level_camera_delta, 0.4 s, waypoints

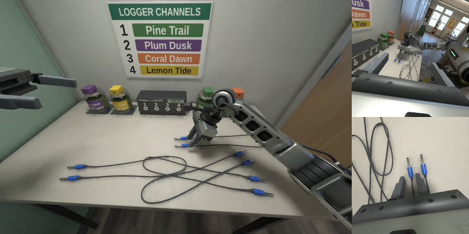R 59 372 308, -42 90 -3, -8 0 100, 28. L -265 116 235, 97 19 14, 16 -11 -98, 110. Base. Camera 1230, 0 63 78, 100 0 0

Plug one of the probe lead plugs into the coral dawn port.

R488524500499502500500 L500500500 B500500500
